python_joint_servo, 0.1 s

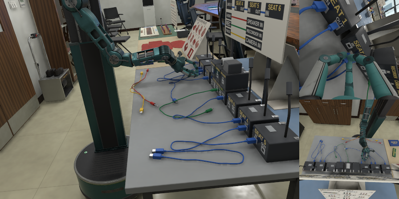R joints -78 22 77 40 -71 31, 129 599 55, 10 86 -51, 89 16 43, 7, tips 0 -15 153, 3 2 148, -14 8 153. Torso joints 648. Base. Camera 1369 215 508, -90 7 -43, 12 99 -10
arm.servo_j([-1.355, 0.377, 1.345, 0.697, -1.233, 0.548])
arm.gripper.move(0.007)
arm.move_thumb(0.000, -0.015, 0.153)
arm.move_index(0.003, 0.002, 0.148)
arm.move_middle(-0.014, 0.008, 0.153)
torso.move(0.648)
base.move(0.000, 0.000, 0.000)

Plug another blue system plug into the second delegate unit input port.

arm.servo_j([-1.375, 0.388, 1.247, 0.728, -1.132, 0.469])
arm.gripper.move(0.000)
arm.move_thumb(0.000, -0.006, 0.149)
arm.move_index(0.002, 0.001, 0.147)
arm.move_middle(-0.002, 0.001, 0.146)
